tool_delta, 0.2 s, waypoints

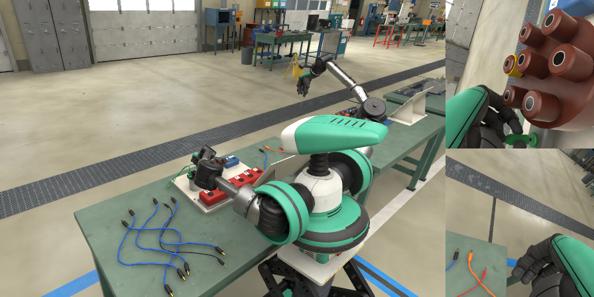R 446 455 1473, -1 100 1, -28 -1 96, 27, tips 15 26 124, 21 68 126, 4 68 125, -12 69 122, -28 71 109. L -111 860 1301, -38 92 3, 4 4 -100, 1, tips 16 -35 106, 19 -57 109, 6 -45 63, -10 -43 56, -22 -42 51. Base. Camera 917, 2 48 88, 100 -4 0

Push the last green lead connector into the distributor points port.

R501501501500500500501t500500500i500500500m500500500r500501500l500500500 L503501508500501503499t503486492i503515491m500500501r500500500l500500501
